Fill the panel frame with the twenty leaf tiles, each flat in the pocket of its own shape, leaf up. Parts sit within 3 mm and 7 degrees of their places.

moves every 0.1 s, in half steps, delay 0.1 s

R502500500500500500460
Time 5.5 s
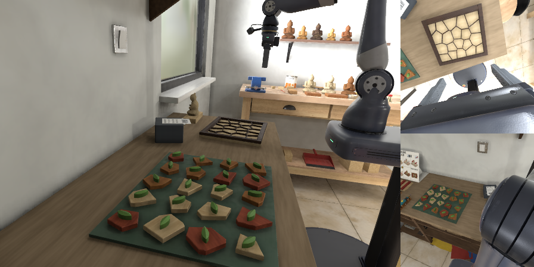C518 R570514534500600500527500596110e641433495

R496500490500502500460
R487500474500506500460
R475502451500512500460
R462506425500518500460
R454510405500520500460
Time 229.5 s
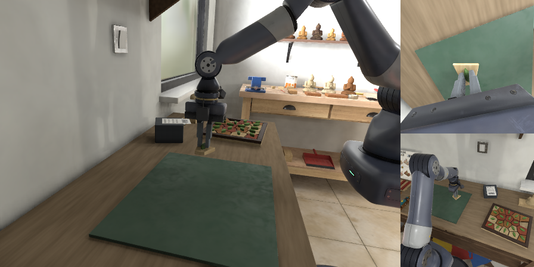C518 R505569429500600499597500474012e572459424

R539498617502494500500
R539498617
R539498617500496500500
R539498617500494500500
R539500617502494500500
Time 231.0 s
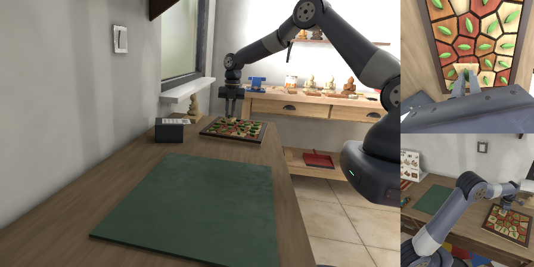C518 R536569529500600499600500490012e587473476

R537502611502494500500
R534504605500494500500
R530508593
R524516573502498500500
R515520548502498500500
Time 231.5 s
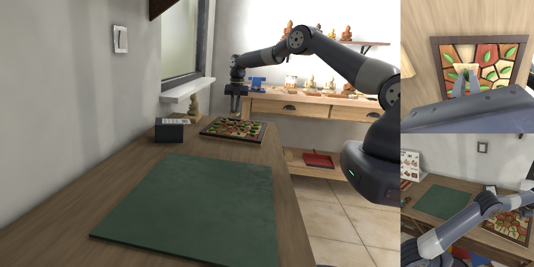C518 R544570556500600499600500495012e590490489

R511522526502498500500
R504516510
R502504502
hold
hold
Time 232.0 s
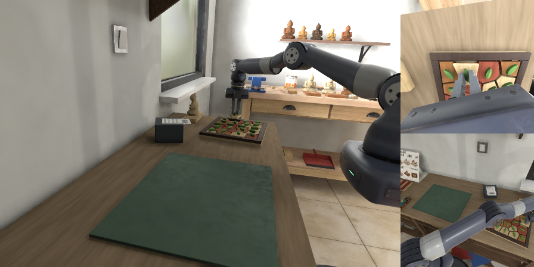C518 R546575563500600500600500496012e591501493

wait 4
R500498496
hold
hold
hold
R500510498
R500520498
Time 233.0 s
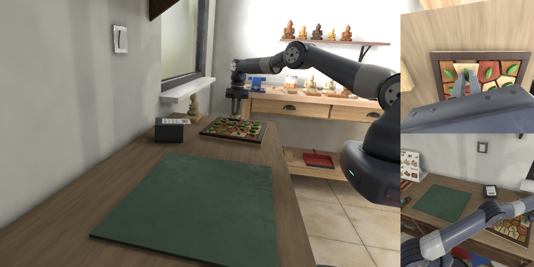C518 R546575563500600500600500496012e591501493

R500526498
R502526498
R502520498
R502510498
hold
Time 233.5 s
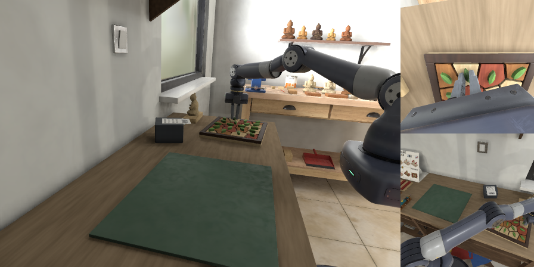C518 R546581563500600500600500496012e590504493

hold
hold
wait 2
R500500498500500500512
hold
hold
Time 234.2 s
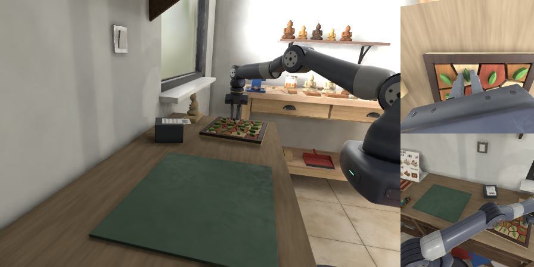C518 R546582563500600500600500496022e590504493

R502498498
R502492498
R502478498
R502462498
R502448498
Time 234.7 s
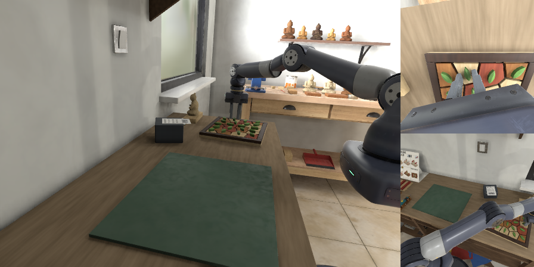C518 R546579563500600500600500496024e590503493

R502446500
R502460500
R502478498
hold
R500496498
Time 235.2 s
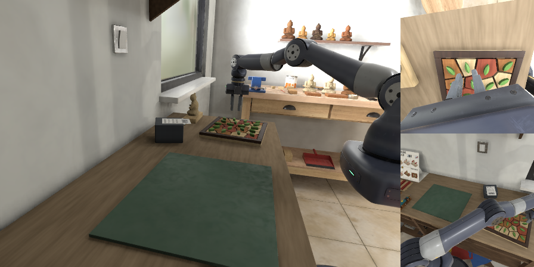C518 R546570563500600500600500496024e591498492

hold
hold
R502498498
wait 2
R502480498500500500540
R504458494500500500540
R512428484500500500540
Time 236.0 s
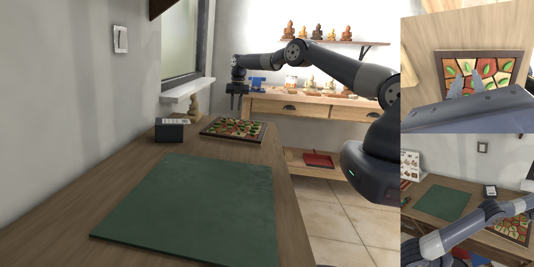C518 R546568563500600500600500496028e591498492

R521408468500500500540
R533400449500500500540
R544410431500500500540
R554430415500500500540
R560452405500500500537
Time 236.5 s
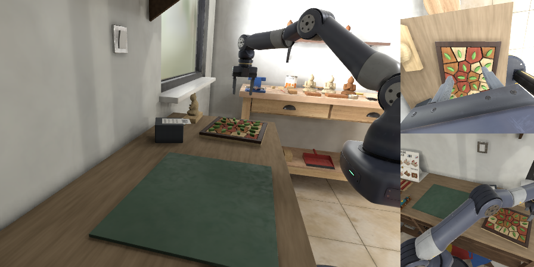C518 R552546552500600500600500496073e597471482

R564474399
R566490394
R568498394
R568500394
R568500394
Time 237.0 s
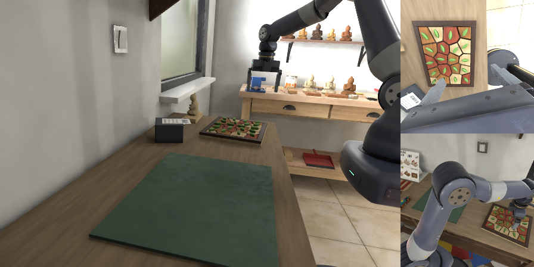C518 R572539522500600501600500496110e614442455

R566500396
R564498401
R558498409
R548500423
R539500439
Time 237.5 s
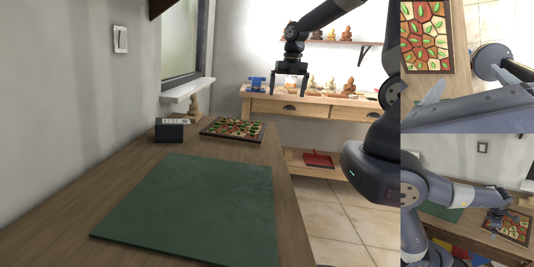C518 R587539498500600501600500496110e625434438

R525500459
R517500474
R508500488
hold
R500500500
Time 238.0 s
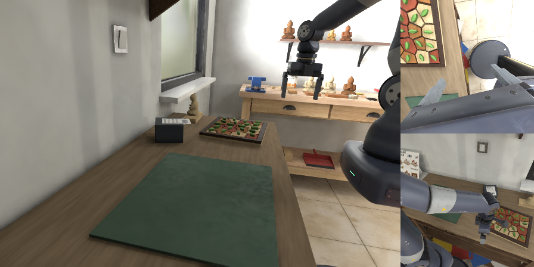C518 R593539487500600501600500496110e630432429

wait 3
R500500502
R500502502
hold
R500500500
hold
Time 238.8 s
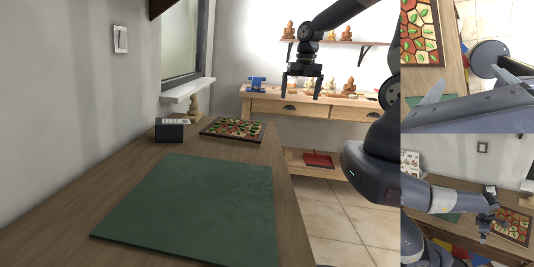C518 R593540488500600500600500496110e630432430

hold
hold
hold
hold
hold
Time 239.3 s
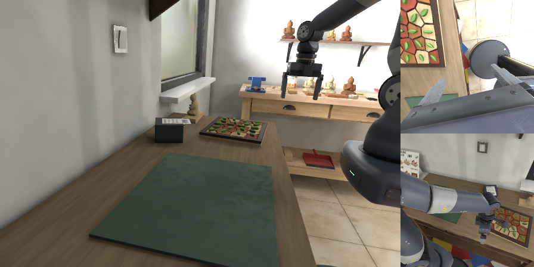C518 R593540488500600500600500496110e630432430

hold
hold
hold
hold
hold
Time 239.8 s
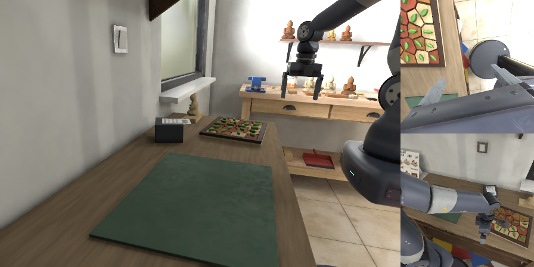C518 R593540488500600500600500496110e630432430

done
